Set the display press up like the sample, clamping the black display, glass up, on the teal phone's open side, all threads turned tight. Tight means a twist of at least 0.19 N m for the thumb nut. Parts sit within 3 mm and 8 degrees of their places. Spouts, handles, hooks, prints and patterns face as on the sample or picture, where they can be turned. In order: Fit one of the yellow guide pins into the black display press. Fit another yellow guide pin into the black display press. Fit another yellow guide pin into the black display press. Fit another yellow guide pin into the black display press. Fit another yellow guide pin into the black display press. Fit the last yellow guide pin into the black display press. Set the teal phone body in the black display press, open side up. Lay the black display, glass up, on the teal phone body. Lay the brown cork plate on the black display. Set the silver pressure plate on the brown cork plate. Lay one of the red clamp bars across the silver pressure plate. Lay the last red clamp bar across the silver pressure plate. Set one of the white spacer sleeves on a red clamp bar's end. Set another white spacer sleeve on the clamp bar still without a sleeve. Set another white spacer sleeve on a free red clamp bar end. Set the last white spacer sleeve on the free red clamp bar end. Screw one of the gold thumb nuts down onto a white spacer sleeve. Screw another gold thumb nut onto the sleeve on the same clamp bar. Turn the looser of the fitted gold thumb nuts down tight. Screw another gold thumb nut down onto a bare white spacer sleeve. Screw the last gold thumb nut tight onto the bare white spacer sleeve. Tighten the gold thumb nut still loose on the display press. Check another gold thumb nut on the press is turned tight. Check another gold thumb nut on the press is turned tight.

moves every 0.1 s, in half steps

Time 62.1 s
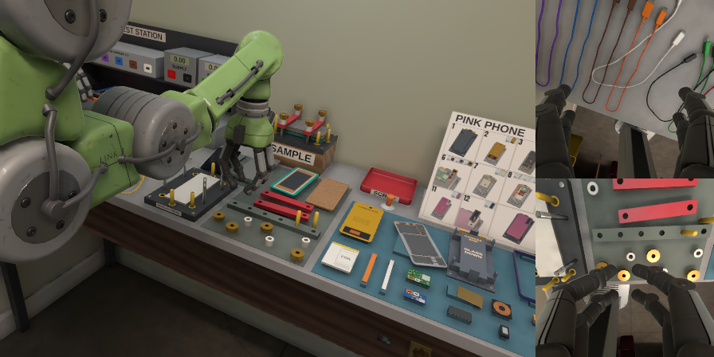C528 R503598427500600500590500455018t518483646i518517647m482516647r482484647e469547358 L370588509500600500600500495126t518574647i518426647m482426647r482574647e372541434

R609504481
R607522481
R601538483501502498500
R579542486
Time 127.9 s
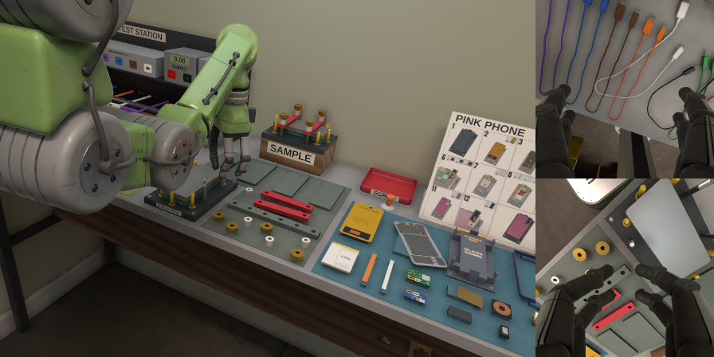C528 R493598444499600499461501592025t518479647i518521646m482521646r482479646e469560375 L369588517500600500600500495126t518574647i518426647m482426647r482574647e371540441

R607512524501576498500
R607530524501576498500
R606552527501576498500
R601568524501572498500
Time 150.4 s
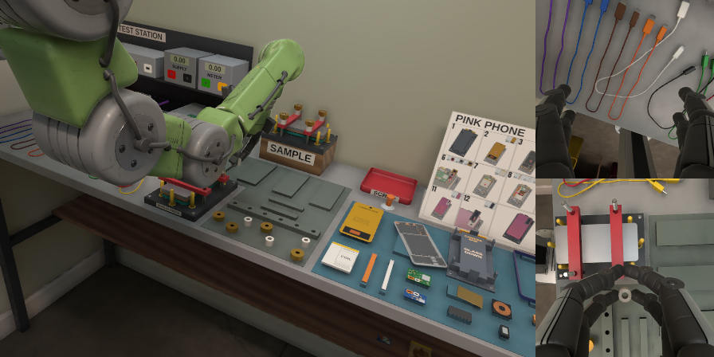C528 R490597459467593517544500590000t518493646i518506646m482514646r482486647e478562383 L369588517500600500600500495126t518574647i518426647m482426647r482574647e371540441

R451492502m500495498r500505498
R467498500500498500500
R483502498
R495506497
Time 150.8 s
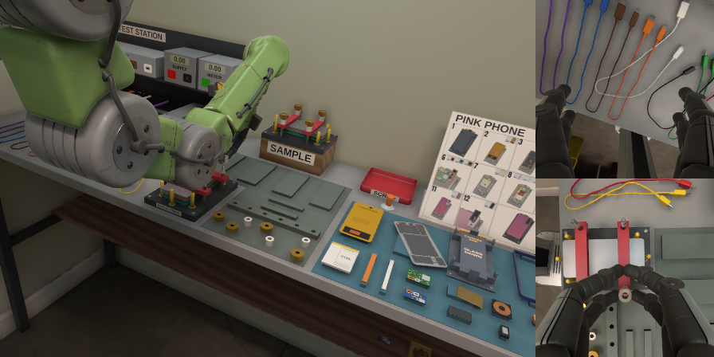C528 R484597460467593516543500590000t518493646i518506646m482515646r482486646e475563382 L369588517500600500600500495126t518574647i518426647m482426647r482574647e371540441

R499506496
hold
hold
hold
R501502498
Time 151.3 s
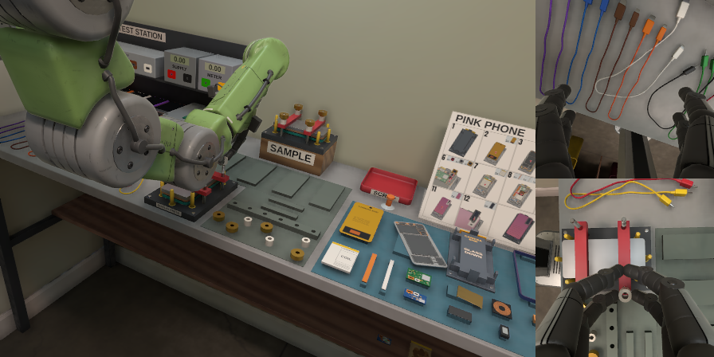C528 R484597460467593516543500590000t518493646i518506646m482515646r482486646e475564382 L369588517500600500600500495126t518574647i518426647m482426647r482574647e371540441

R501506498
R501508498
R500510498
R500518498
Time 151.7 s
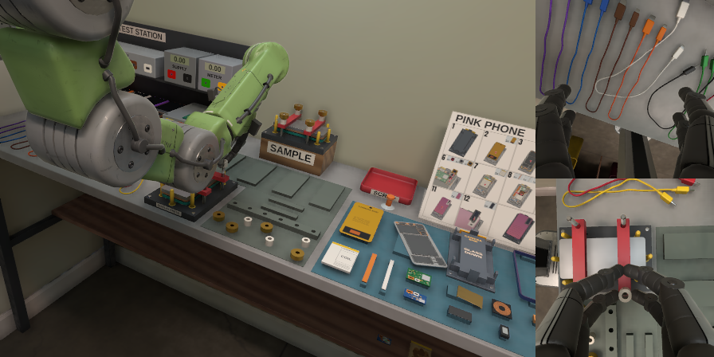C528 R484600460466593516543500590000t518493646i518506646m482515646r482486646e475564382 L369588517500600500600500495126t518574647i518426647m482426647r482574647e371540441

R499524496
R501526496
R501526498
R501518498
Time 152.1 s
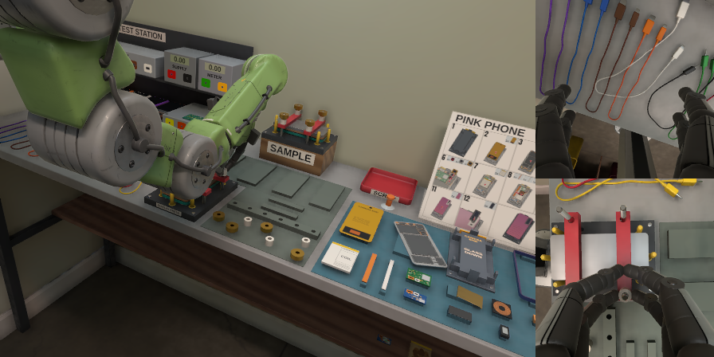C528 R484606460466593516543500590000t518493646i518506646m482515646r482486646e474567381 L369588517500600500600500495126t518574647i518426647m482426647r482574647e371540441

R500508498
R501502496
hold
hold
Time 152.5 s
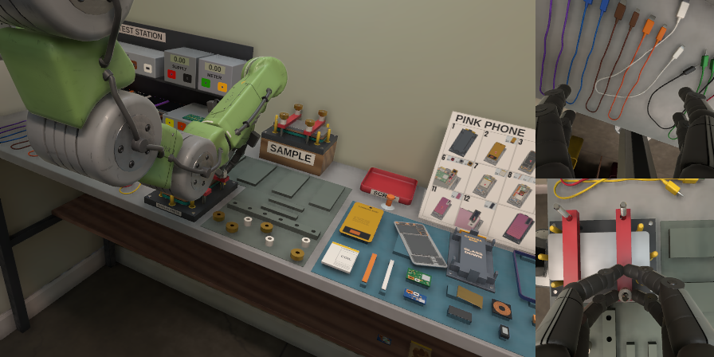C528 R484606459467593516543500590000t518493646i518506646m482515646r482486646e474567381 L369588517500600500600500495126t518574647i518426647m482426647r482574647e371540441

R500500498
hold
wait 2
R501498498i500497499
R501496498t500499499i500500499m500496499r500504499
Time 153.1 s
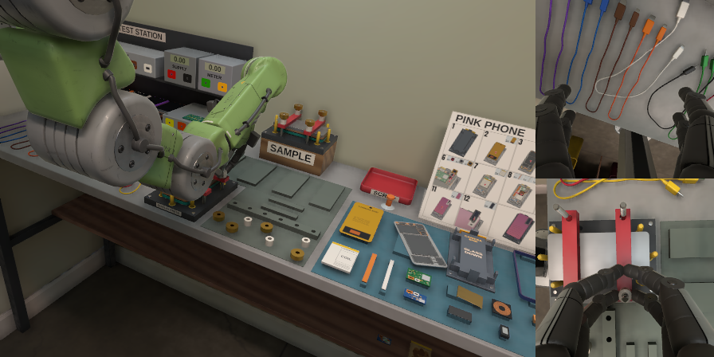C528 R484606460467593516543500590000t518493646i518506646m482514646r482486646e474567381 L369588517500600500600500495126t518574647i518426647m482426647r482574647e371540441

Rt500493500i500507500m500501500r500499500
Rt500489500i500513500m500505500r500495500
Rt500489501i500513501m500506500r500494500
hold
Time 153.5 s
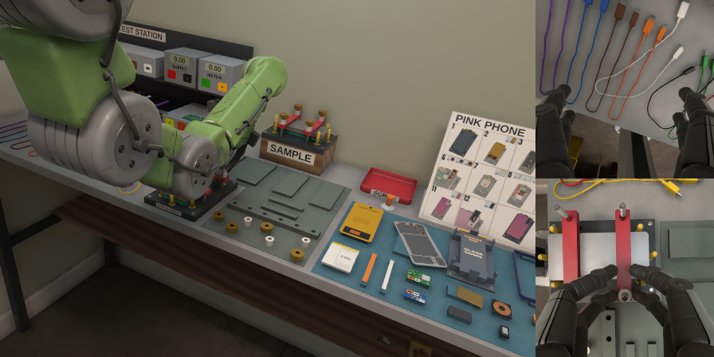C528 R484606460467593516543500590017t518483646i518516646m482518646r482482646e474567381 L369588517500600500600500495126t518574647i518426647m482426647r482574647e371540441

hold
Ri500502500m500501500
R499496496
R499482496
